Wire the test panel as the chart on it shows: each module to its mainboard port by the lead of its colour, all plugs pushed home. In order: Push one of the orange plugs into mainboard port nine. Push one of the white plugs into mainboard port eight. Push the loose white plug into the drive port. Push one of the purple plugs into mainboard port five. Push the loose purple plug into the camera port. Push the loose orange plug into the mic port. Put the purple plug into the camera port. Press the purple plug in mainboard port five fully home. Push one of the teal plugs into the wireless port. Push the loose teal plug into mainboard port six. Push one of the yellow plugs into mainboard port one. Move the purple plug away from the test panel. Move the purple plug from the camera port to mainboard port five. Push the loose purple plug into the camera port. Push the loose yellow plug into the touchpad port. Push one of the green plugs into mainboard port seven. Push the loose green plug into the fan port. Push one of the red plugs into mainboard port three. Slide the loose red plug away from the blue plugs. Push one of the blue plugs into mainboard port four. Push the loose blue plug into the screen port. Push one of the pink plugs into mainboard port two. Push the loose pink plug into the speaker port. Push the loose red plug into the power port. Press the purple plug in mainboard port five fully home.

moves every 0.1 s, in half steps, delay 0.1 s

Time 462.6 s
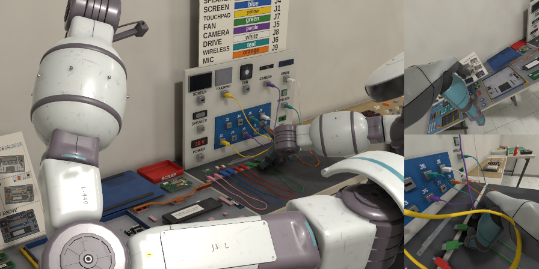C522 R564720726457582538568502573016t524533633i525584635m509554593e671649645 L439600525501600499563499422119t521514652i530370654m506370654e462615414

R495498499500508500500
R493498497
R496498498500502500500
hold
hold
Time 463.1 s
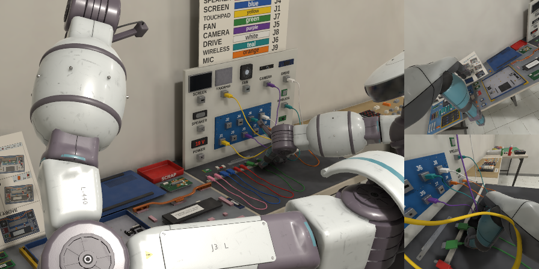C522 R563720726459582540572502570016t524533633i525584635m509554593e669649645 L439600524501600499563499422119t521514652i530370654m506370654e462615414

hold
hold
hold
R502502499
hold
hold
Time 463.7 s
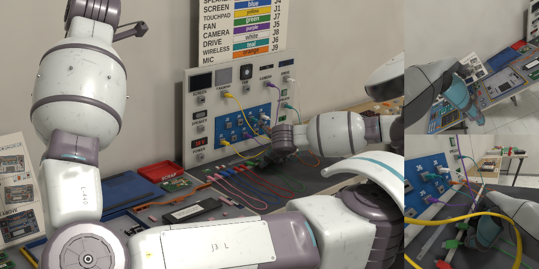C522 R563720726459582540572502570016t524533633i525584635m509554593e669649645 L439600524501600499563499422119t521514652i530370654m506370654e462615414

hold
hold
hold
R495498503489492497500t500501500i500499500
R491496505480486498500t500503499i500497499m500500498
R497496507486490499500t500501500i500499500m499500500
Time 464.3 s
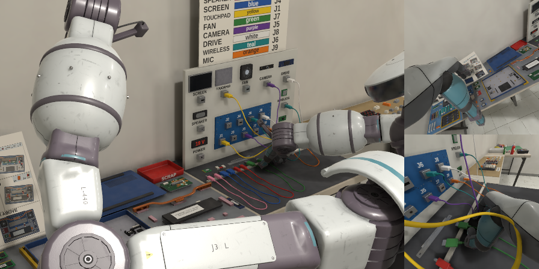C522 R562720726458585531568507573015t524534633i526583635m509554593e669648645 L439600525501600499563499422119t521514652i530370654m506370654e462615414

R506502506t500503499i500497499m500500499e505490501
R513502506502500499500t500500501i500500501m500500501
R518500510503504498500
R521500511506506499500
R521500508510508501500i500501500
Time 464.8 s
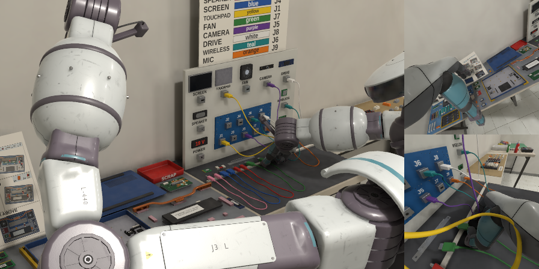C522 R565720728459586531568506573013t524535633i526582636m509554593e671647645 L439600524501600499563499422119t521514652i530370654m506370654e462615414

R518502506511510503500
R511500503511510503500
R496500498509510499500
R487498494507510496500
R487498494504506495500
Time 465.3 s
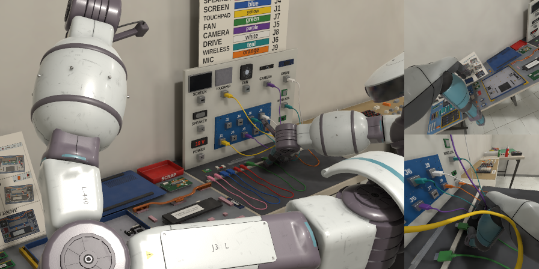C522 R567720729462582543575500566014t524534634i526582636m509554593e670649645 L440600524501600499563499423119t521514652i530370654m506370654e462615414

hold
hold
hold
hold
hold
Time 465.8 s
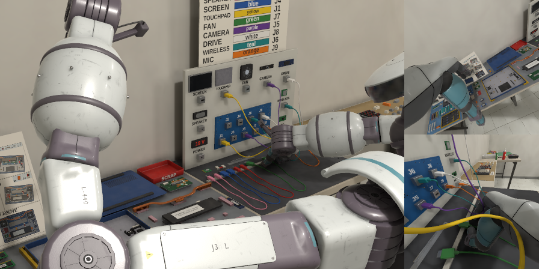C522 R567720728464582544576498565014t524534634i526582636m509554593e669650645 L440600525501600499563499422119t521514652i530370654m506370654e462615414

R488502500500508500500i500499500
R478502499498514501500
R478504502498514501500e462500502
R488502507500510500500
R492502507
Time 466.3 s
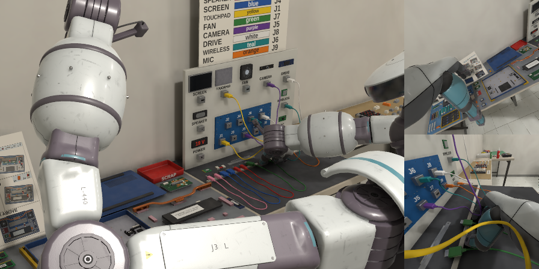C522 R563720729467582547581499558013t524534634i526582636m509554593e661650646 L439600525501600499563499422119t521514652i530370654m506370654e462615414

R497502507500502500500
hold
hold
Rt500501500i500498500
Rt500504500i500495500
Rt500504500i501495500
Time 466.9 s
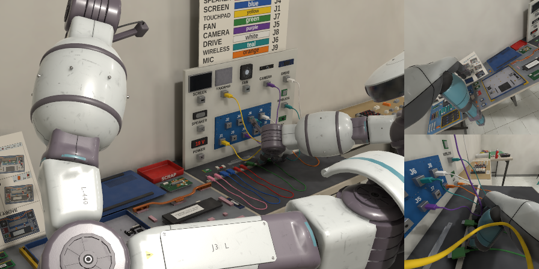C522 R563720730467582547582500558012t524535633i526581636m509554593e660650646 L439600524501600499563499422119t521514652i530370654m506370654e462615414

Rt500504500i501495500
Ri501495500
Rt500502500i500495500
Rt500502500i500498500
Rt501503499i501495498m500500499
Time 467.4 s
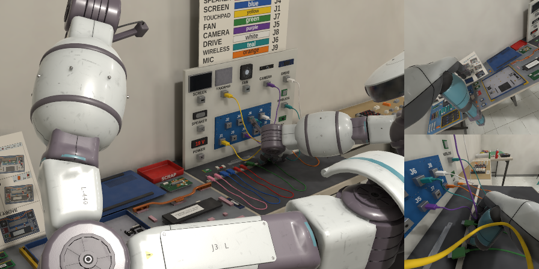C522 R563720730467582547582499558005t524539633i527573636m509554593e660650646 L439600524501600499563499422119t521514652i530370654m506370654e462615414

Rt501508496i502491495m500500496
Rt502512494i503487493
Rm500500496
Rm500500496
Ri501488494m500500496
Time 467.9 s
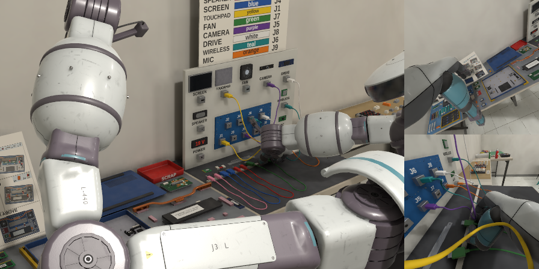C522 R563720730467582547582499558002t524541632i529572635m509554587e660650646 L439600524501600499563499422119t521514652i530370654m506370654e462615414

Rm500500496
hold
Rt501512495m500500496
hold
Rm500500497
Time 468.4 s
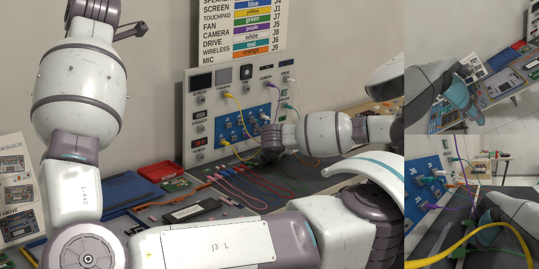C522 R563720730467582547582499558002t524541632i528572635m509554582e660650646 L439600524501600499563499422119t521514652i530370654m506370654e462615414

R500500500m500501498
R500496500
R502492499
R502490496
R509492488
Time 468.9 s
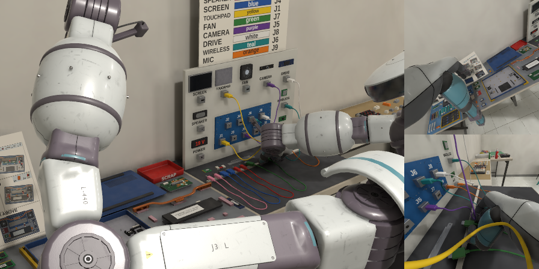C522 R563719730467582547582499558003t524541632i528572635m509555579e660650646 L439600525501600499563499422119t521514652i530370654m506370654e462615414

R516496481
R526498473
R529498464e538492498
R539496456e545490496
R544492452499502498500e554492493
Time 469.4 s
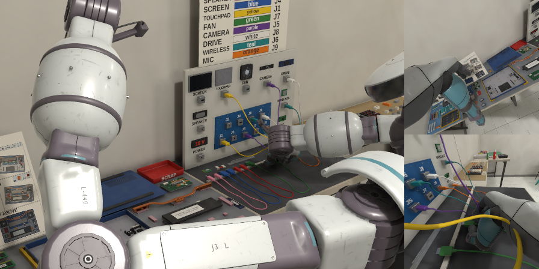C522 R569718722467582547582499558003t524541632i528572635m509555579e668649645 L439600525501600499563499422119t521514652i530370654m506370654e462615414

R556480469e559486493
R560466491e559478493
R546452526e537474496
R524450551e508478502
R490460565500502500500e475484508
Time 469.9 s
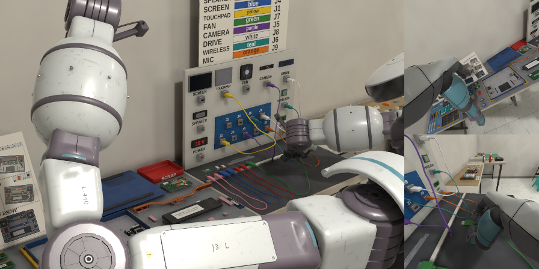C522 R582709720468582547582499557003t524541632i528572635m509555579e682645643 L440600524501600499563499422119t521514652i530370654m506370654e462615414

R464474568e447494513
R451488565499502498500e431500514
R452498560e427504511
R457502552e434506507
R463504543e447504504
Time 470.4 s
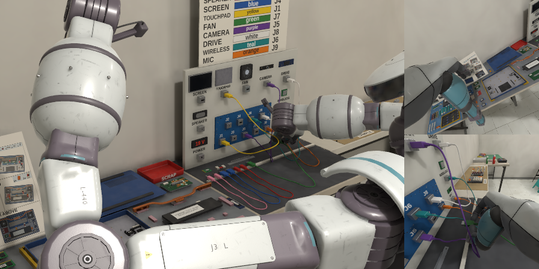C522 R572705738470583547583499556003t524541632i528572635m509555579e668643646 L439600525501600499563499422119t521514652i530370654m506370654e462615414

R471504534
R479502527
R488500514
hold
hold
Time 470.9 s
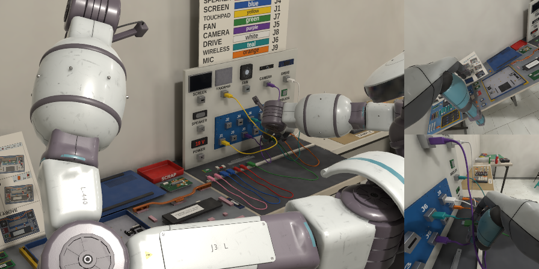C522 R567706745470583547583499556003t524541632i528572635m509555579e658644647 L439600525501600499563499422119t521514652i530370654m506370654e462615414

R500498500
hold
hold
hold
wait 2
R489500509500502500500
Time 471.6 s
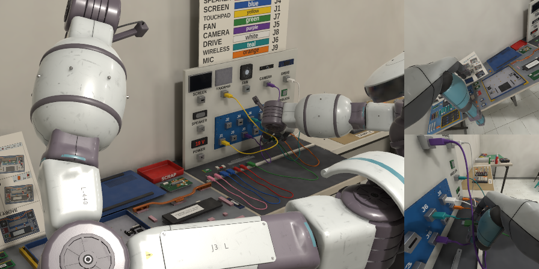C522 R567705745470583548583499556003t524541632i528572635m509555579e658644647 L439600525501600499563499422119t521514652i530370654m506370654e462615414

R479500520503504501500
R477500523
R481500523
R485494521
R487490517
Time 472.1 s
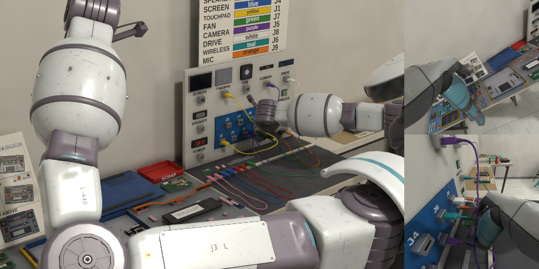C522 R562705750470582549584498554003t524541632i528572635m509555579e650645647 L439600525501600499563499422119t521514652i530370654m506370654e462615414

R489490513
R492494510
R491498508e484492500
R492498507
R496498505
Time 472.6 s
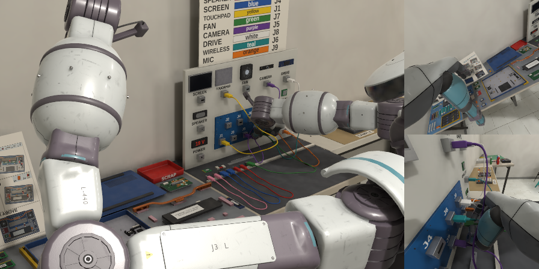C522 R559704754470582549584498554003t524541632i528572635m509555579e645644647 L439600525501600499563499422119t521514652i530370654m506370654e462615414

R499502503
hold
R499504503
R500504504
R500504504
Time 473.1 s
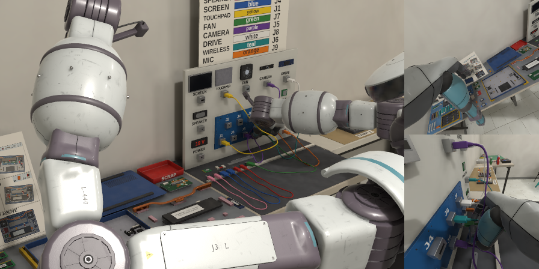C522 R559704754470582549584498554003t523541632i528572635m509555579e644644647 L440600524501600499563499422119t521514652i530370654m506370654e462615414

R500506504
hold
R499506503
R499504503
R499504503
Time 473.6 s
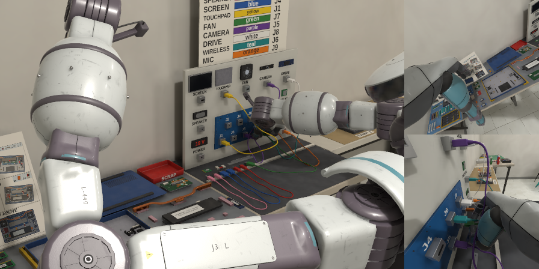C522 R559705754470582549584498554003t523541632i528572635m509555579e644644647 L440600524501600499563499422119t521514652i530370654m506370654e462615414

R499504503
R501504502
R501504502
R499502503
R499500503
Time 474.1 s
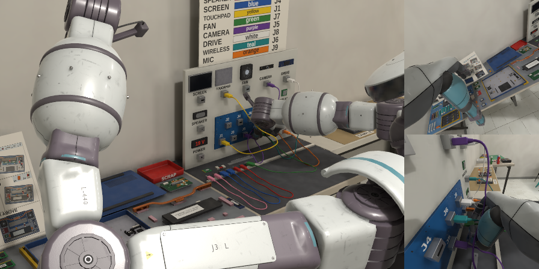C522 R559705755470582549584498554003t523541632i528572635m509555579e644645647 L439600524501600499563499422119t521514652i530370654m506370654e462615414

R496498500
R495498499
R494498501
R495500503
R495500503
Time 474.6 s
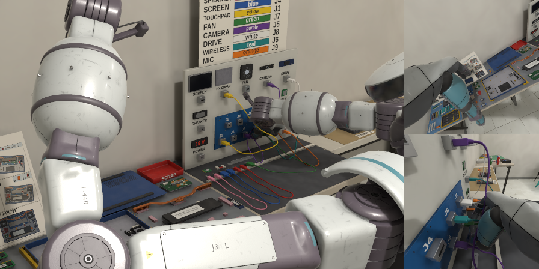C522 R559705755470582549584498554003t523541632i528572635m509555579e644645647 L440600525501600499563499422119t521514652i530370654m506370654e462615414

hold
hold
Rt504517493i503482491
R495500503498500501500t504519492i503481490
R496502505494500506500t504519491i504481489m500501499
R494502506491500512500i504480489
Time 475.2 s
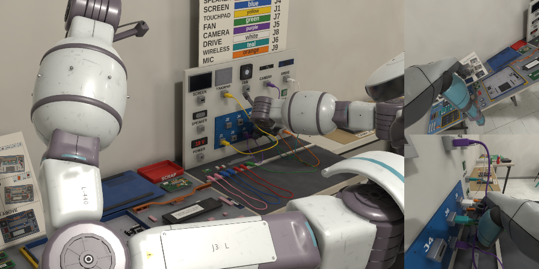C522 R559704755470582549584499554002t522541632i527572635m509555579e643645646 L440600524501600499563499422119t521514652i530370654m506370654e462615414

R492504507498500513500t505519491
R491506505507500508500
R491506505511500498500
R491504505511500491500
R491502505512500486500
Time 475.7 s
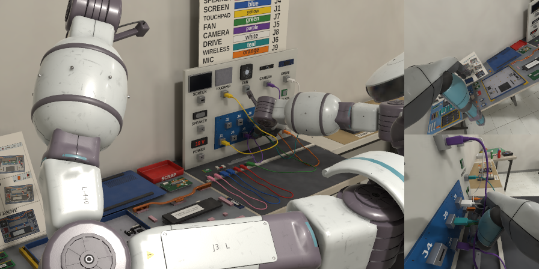C522 R558705755465579550584503554003t522541632i527572636m509556578e645646646 L440600524501600499563499422119t521514652i530370654m506370654e462615414

R490504506510502482500
R489500509498502480500e456486496
R487498510484500482500
R487498510482500494500
R489502509485502507500
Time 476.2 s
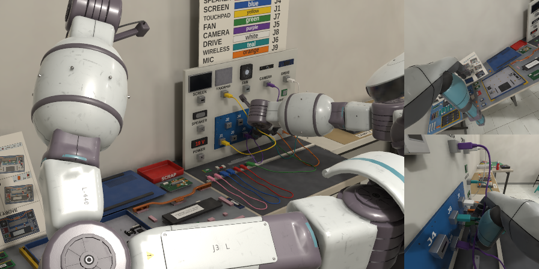C522 R559704756476583551584491554003t521541632i527572636m509556578e639644646 L440600524500600499563499422119t521514652i530370654m506370654e462615414

R490504511487502513500
R490504511488502512500
R488506507500500504500
R489508505513500499500
R490506506512500497500
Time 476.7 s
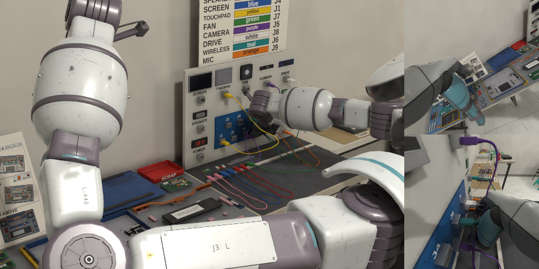C522 R558704756469584545584502554002t521542632i527572636m509556578e640644646 L440600524501600499563499422119t521514652i530370654m506370654e462615414

hold
hold
hold
hold
R492502502
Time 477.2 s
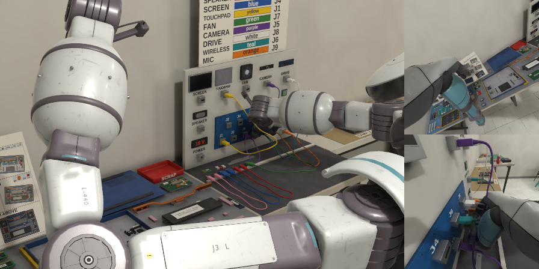C522 R558704756470582549585499553002t521541632i527572636m509556578e640645646 L440600524501600499563499422119t521514652i530370654m506370654e462615414

R496500500t505513494i502487492m500499504
R496498498t503503499i500499497m500498509
R497498495t503497501i499506499m500499509
R503496489t502496501i499507500m500500508
R510492482t503498501i500503500m500500507
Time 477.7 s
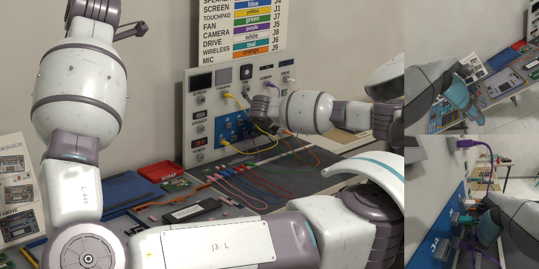C522 R557704756470582549584499554004t523541632i526576635m509555587e641645646 L439600525501600499563499423119t521514652i530370654m506370654e462615414

R518486472t501495501i499504500e540486504
R528482465i500501500m500500502
R534482460t500498500i500501500
R534488460t499500500
R522494475
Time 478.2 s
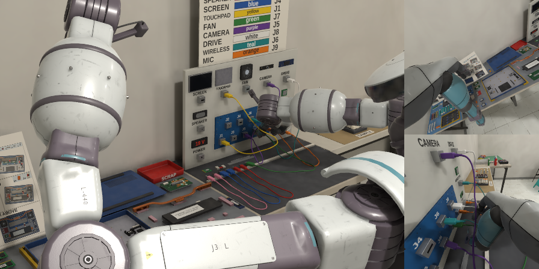C522 R565699746470582550584498553011t525536633i526580635m509554593e656642647 L440600524501600499563499422119t521514652i530370654m506370654e462615414

R508500490
hold
hold
hold
hold
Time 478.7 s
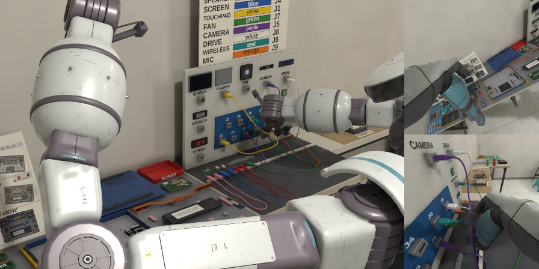C522 R566699745470582549584498554010t524537633i526580635m509554593e658642647 L439600525501600499563499422119t521514652i530370654m506370654e462615414

hold
R502500499
hold
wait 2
R516498481
R533496461500498500500e555488497
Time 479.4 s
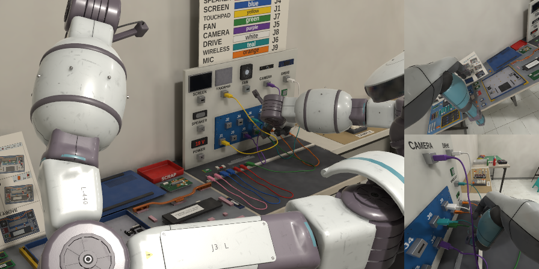C522 R566699744470582549584498554010t524537633i526580635m509554593e658642647 L439600525501600499563499422119t521514652i530370654m506370654e462615414

R548492448500496500500
R551490438500490500500
R555496429498482501500
R557502424498474501500t500501500i500498500e615486474
R554508420497470499500t500505500i500495500e612484469
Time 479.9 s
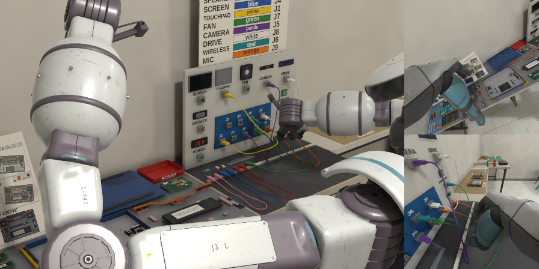C522 R580698727465582546579498562010t524537633i526580635m509554593e685640643 L439600525501600499563499422119t521514652i530370654m506370654e462615414

R548512417496468500500e609486464
R530524414496468500500i500495500e591492466
R509536415498470501500t500502500i500495500e567498471
R479546426498470501500t500502500i500495500
R454552444496470500500t500503500i501495500
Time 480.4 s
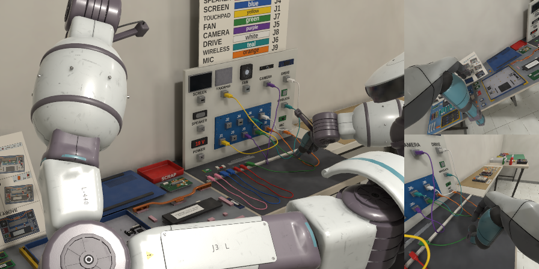C522 R587704704454582534558499581001t524542634i527573636m509554593e705639636 L440600524501600499563499422119t521514652i530370654m506370654e462615414

R433550475496468500500t500504500i501495500
R424538509498468501500t500499500i499504500
R422526538498470501500t500494500i498509500e453506519
R428512558498470501500t500490500i498512500e453500519
R434502565499470503500i499508500e458498516
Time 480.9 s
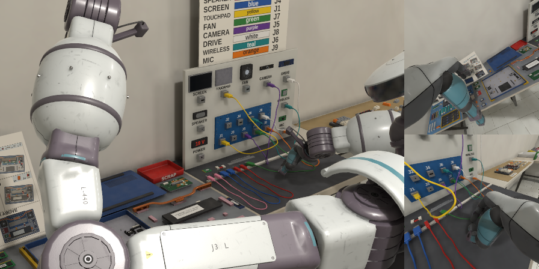C522 R568715703447583517532501595004t524541634i526575636m509554593e694642640 L439600525501600499563499422119t521514652i530370654m506370654e462615414

R444502562499472503500e455500515
R454498556499478503500e459498513
R462498549499486503500e461500512
R468496540e464502510
R476496531e467504508
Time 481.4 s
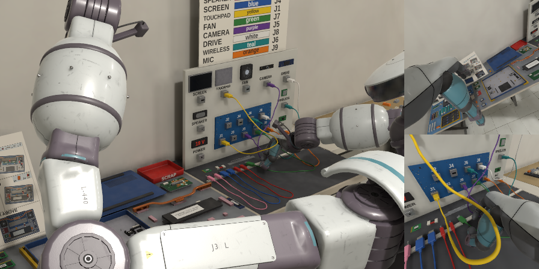C522 R555716716444583505513503599013t524535634i526581636m509554593e685642643 L439600525501600499563499422119t521514652i530370654m506370654e462615414

R487498517
hold
hold
hold
hold
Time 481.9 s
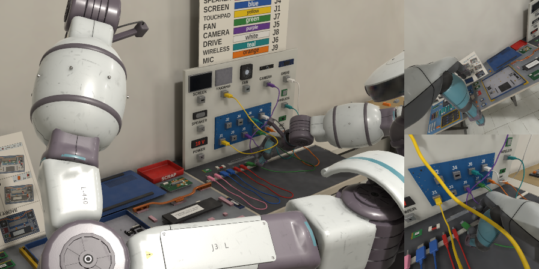C522 R551715720444582505513503599013t524535634i526581636m509554593e680643644 L440600524501600499563499422119t521514652i530370654m506370654e462615414

R485502498500508500500
R471506494502514499500
R474514495
R486520499500504500500
R496520500
